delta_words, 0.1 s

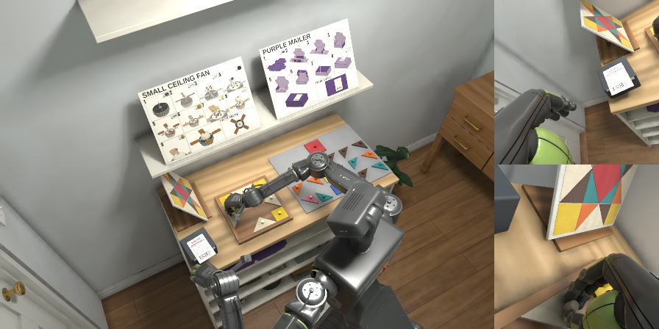R -142 1543 929, -1 100 0, -85 -1 53, 7, tips 14 35 124, 24 57 125, 6 56 125, -10 42 58, -21 41 53. L -180 1277 507, 1 100 0, 72 -1 -70, 96, tips 15 12 123, 21 -106 124, 4 -106 125, -13 -107 122, -28 -104 102. Base. Camera 2400, -4 79 62, 100 5 0

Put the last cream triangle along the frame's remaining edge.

R right 0 open 6t500496500i500504500m500504500r500500500l500500500 L right 0 B500500500
